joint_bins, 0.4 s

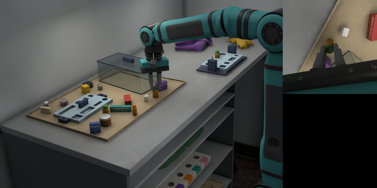R joints 16 -2 108 0 74 33, 603 -158 54, 0 0 -100, 76 65 0, 20. Base. Camera -153 1224 735, 47 -78 -41, -87 -49 -6

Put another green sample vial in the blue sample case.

130 127 120 128 137 126 36 128 128 128
